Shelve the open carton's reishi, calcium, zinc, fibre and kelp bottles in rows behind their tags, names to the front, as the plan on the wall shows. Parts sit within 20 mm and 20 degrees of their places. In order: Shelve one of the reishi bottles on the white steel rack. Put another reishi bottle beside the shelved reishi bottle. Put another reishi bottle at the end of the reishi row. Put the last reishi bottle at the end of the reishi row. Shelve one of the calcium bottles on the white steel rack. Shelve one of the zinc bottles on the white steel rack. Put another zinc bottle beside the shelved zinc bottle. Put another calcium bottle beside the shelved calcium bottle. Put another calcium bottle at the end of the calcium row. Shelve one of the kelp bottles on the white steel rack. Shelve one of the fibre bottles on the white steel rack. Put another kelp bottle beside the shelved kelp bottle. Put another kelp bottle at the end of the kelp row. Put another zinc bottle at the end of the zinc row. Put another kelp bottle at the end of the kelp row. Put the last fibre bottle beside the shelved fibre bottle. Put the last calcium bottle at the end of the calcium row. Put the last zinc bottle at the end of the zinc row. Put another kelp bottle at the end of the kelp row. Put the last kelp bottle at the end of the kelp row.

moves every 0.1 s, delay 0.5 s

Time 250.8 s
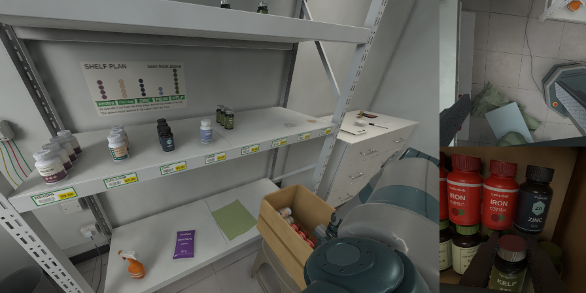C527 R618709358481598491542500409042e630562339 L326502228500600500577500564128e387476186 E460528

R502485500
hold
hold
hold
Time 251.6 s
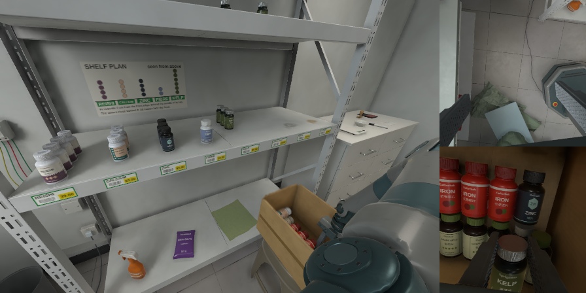C527 R620696360481598491542500409042e635552333 L326502228500600500577500564128e387476186 E460528

R495460533503489501500
R492452541505487500500
R489446545507485500500
R485442546509485499500
R481439545511484499500
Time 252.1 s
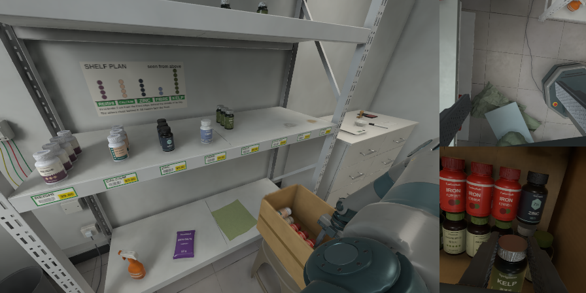C527 R620693362481598491545501411042e635551332 L326502228500600500577500564128e387476186 E460528

R477438543512484499500e502475488
R474437541513484499500
R471437539514484499500
R469436536515484498500
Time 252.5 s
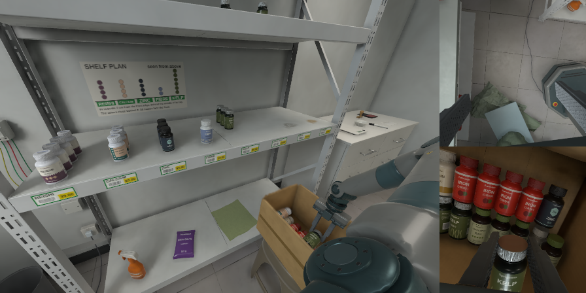C527 R617679375482598494557505418042e636545329 L326502228500600500577500564128e387476186 E460528

R468435534515485498500
R467434532516485498500
R466434531517486499500
R466433529517485499500
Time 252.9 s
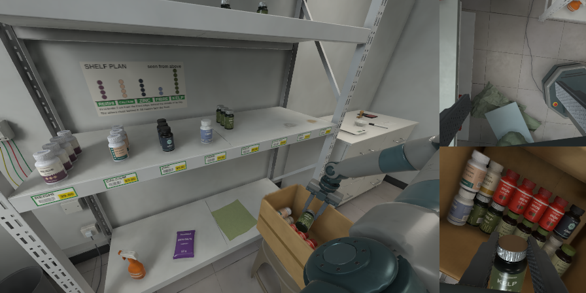C527 R610660389484599503571514431042e637538325 L326502228500600500577500564128e387476186 E460528

R465432528518486499500
R465431526518486498500
R465431525519486498500
R465430524520486498500
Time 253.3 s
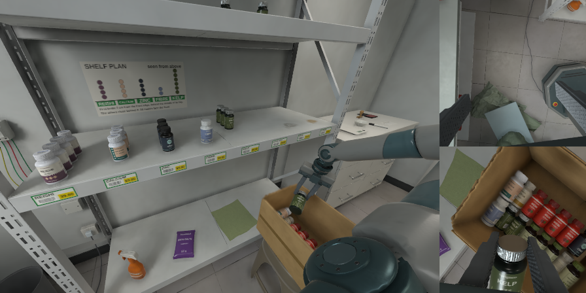C527 R600640400485597517582522447042e638531321 L326502228500600500577500564128e387476186 E460528

R465430523520487498500
R465429521521487498500
R465428520521487498500
R464428519522487498500
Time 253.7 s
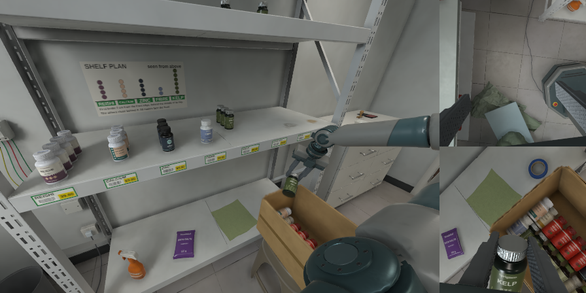C527 R590619409483593533589528465042e638526317 L326502228500600500577500564128e387476186 E460528

R464427519522488498500
R463428519523488499500
R462429520523488499500
R460432521524488498500
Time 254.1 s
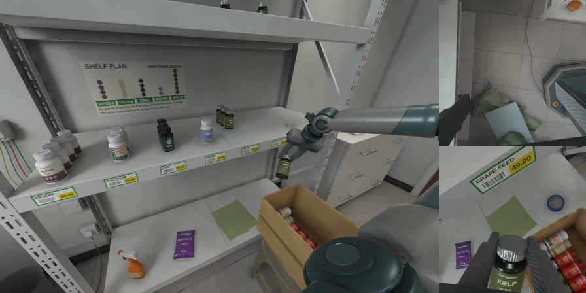C527 R579597416480584550594531485042e639524314 L326502228500600500577500564128e387476186 E460528

R458437525525488498500
R456445529525489497500
R452455535525489497500
R449465540525490497500e485542549
